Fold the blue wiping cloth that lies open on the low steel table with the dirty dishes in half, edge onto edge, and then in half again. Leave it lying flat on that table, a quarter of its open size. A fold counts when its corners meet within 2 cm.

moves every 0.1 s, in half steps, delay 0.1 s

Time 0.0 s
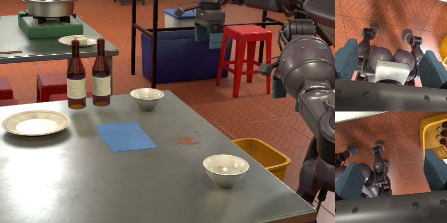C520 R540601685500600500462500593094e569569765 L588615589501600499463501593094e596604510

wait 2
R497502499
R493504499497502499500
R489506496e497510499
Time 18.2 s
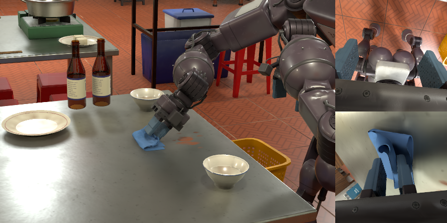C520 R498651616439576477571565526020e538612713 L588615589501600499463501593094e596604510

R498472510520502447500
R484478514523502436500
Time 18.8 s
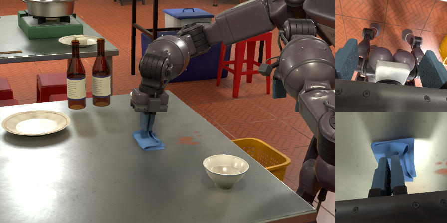C520 R493648620494600498594507535005e529603703 L588615589500600499463501593094e596604510

R491542504507500481500
R496538502503500492512
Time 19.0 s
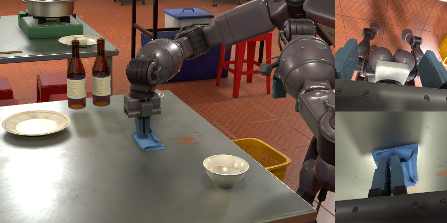C520 R492652620505600501594495535005e528603699 L588615589500600499463501593094e596604510

R501522502
R503510501500500500524
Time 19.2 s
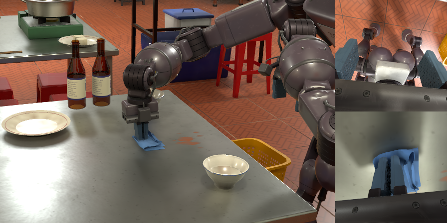C520 R491655621506600502594493535004e529604697 L588615589500600499463501593094e596604510

R508508503501500502500
R513508505500500504500
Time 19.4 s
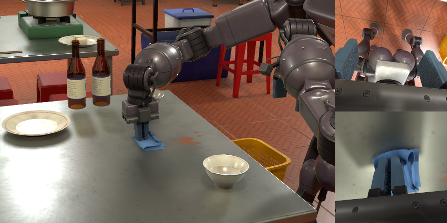C520 R491655621506600502594494535012e529605697 L588615589500600499463501593094e596604510

R514510507497500508500
R513508505496500511500
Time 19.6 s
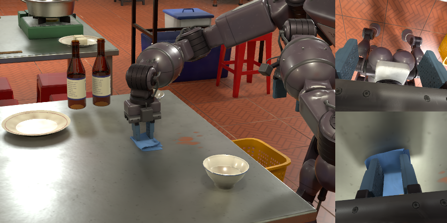C520 R493655621504600502594496535029e529605698 L588615589500600499463501593094e596604510

R510494498
R506478489501500502490
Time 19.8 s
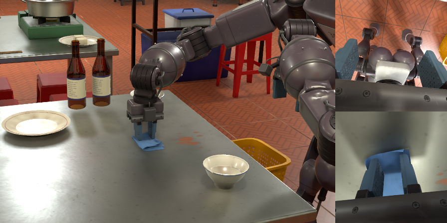C520 R494655621500600500594500535028e530605700 L588615589501600499463501593094e596604510

R502470462501500497490
R505472438502500495490
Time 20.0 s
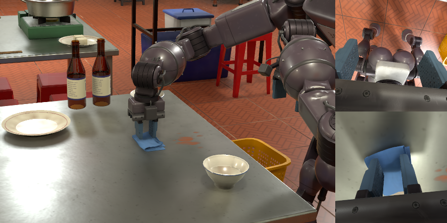C520 R494653620500600500594500535029e529605700 L587615589501600499463501593094e596604510

R508494432503500492500
R512516446502500495486
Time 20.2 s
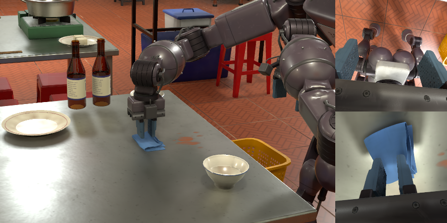C520 R495650613503600501594497535019e528604694 L588615589500600499463501593094e596604510

R510530469502500495500
R504532489
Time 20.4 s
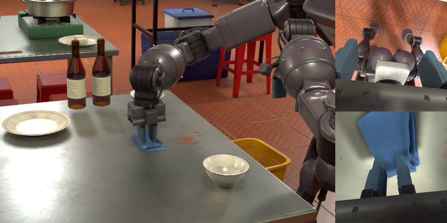C520 R496653608505600502594495535018e528605688 L587615589501600499463501593094e596604510

R502522499501500497506
R502510504500500500526
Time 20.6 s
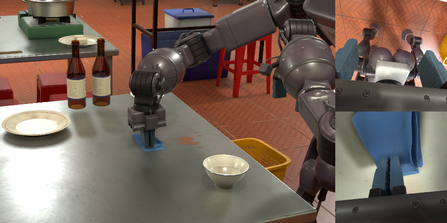C520 R496655607506600502594494535003e528606686 L588615589500600499463501593094e596604510

R506508504e507512506
R511508506499500503500
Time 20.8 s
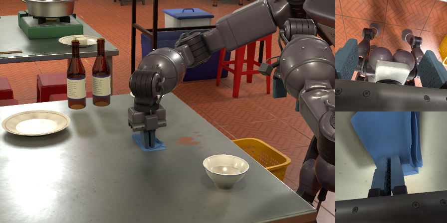C520 R497655607506600502593494535012e528606686 L588615589500600499463501593094e596604510

R514510507497500508500
R512512508498500510500
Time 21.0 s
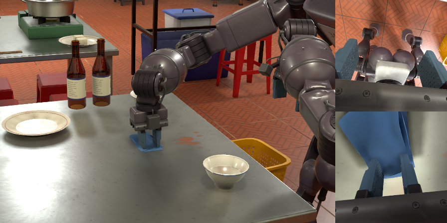C520 R498655607504600501594496535029e529608687 L588615589501600499463501593094e596604510

R510512507499500507500
hold
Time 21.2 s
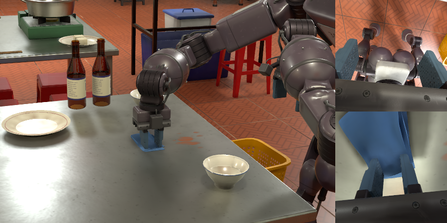C520 R499655608500600500594500535029e529608689 L588615589501600499463501593094e596604510

hold
hold
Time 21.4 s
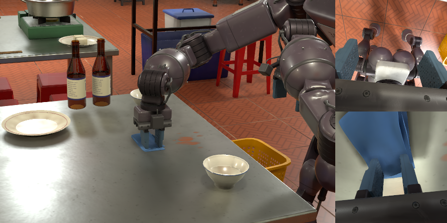C520 R499655608500600500594500535029e529608690 L588615589500600499463501593094e596604510

R503498503
R503482501500500500540
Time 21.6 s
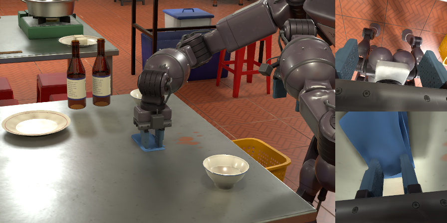C520 R499655608500600500594500535029e529608690 L588615589501600499463501593094e596604510

R499452498500500500540
R499420494501502502540
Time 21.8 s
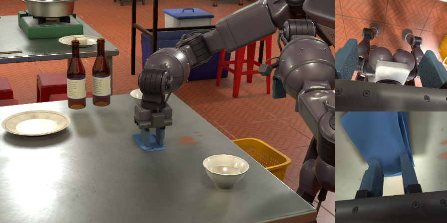C520 R499653608500600500594500535029e529608690 L587615589501600499463501593094e596604510

R501406488500500500540
R502414481500500500540
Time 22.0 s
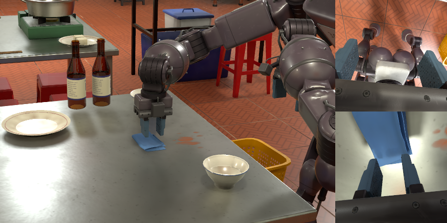C520 R499644607499600500594501534040e527605690 L588615589500600499463501593094e596604510

R500428471500500500540
R501442464500500500532
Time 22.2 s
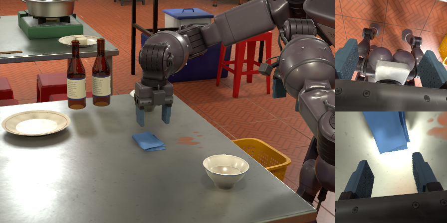C520 R499635605499600500594501535069e526601689 L587615589500600499463501593094e596604510

R502466466
R502486475
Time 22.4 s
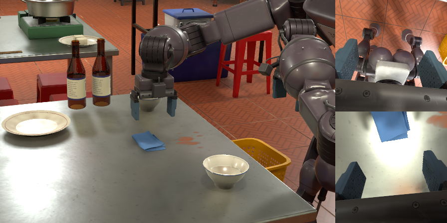C520 R500630602500600500594501535094e524598685 L588615589500600499463501593094e596604510

R500498487
hold
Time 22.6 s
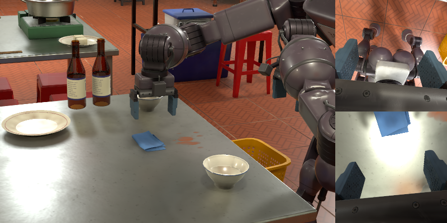C520 R500629599500600500594500535094e524598682 L587615589501600499463501593094e596604510

hold
hold
R501506506502490499500
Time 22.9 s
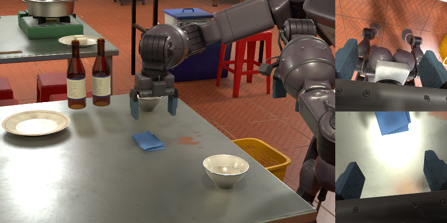C520 R500629599500600500594500535094e524598682 L588615589500600499463501593094e596604510

R503512516502474499490
R506524532502448499500
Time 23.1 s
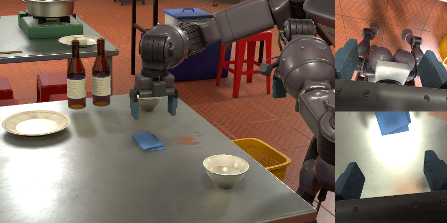C520 R500629599500600500593500537094e524597682 L588615589500600499463501593094e596604510

R509536542503424497482
R509548544505414496500
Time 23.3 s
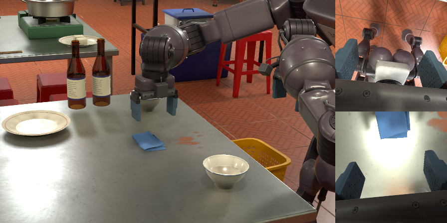C520 R500631602500600501586500551094e524597685 L588615589500600499463501593094e596604510

R507554539504412498500
R506558532504410498500
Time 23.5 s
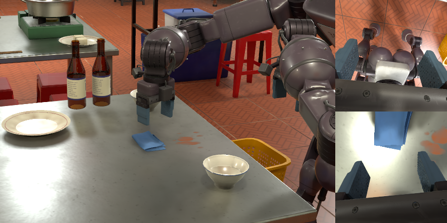C520 R501636607500600502566498575076e524597690 L588615589500600499463501593094e596604510

R504560527504412498500
R504558518505416496500
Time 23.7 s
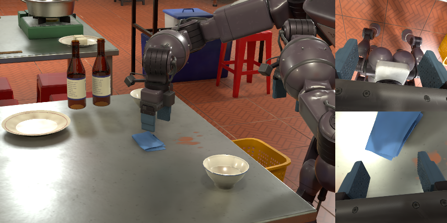C520 R502642610499600503540497592076e524597693 L588615589501600499463501593094e596604510

R501554513503424497500
R501544506504436498500
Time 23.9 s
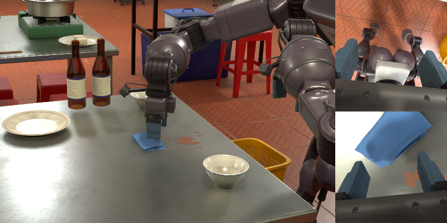C520 R502648612499600505511495599076e525598694 L588615589501600499463501593094e596604510

R500536504502450499500
R500524500502466499500
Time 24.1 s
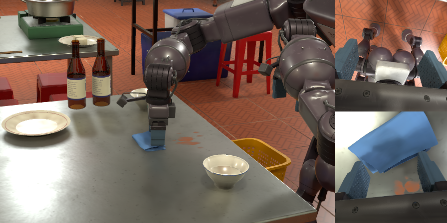C520 R502653613499600505487494599076e525598695 L588615589500600499463501593094e596604510

R500516500502480499497
R502510499502490499490
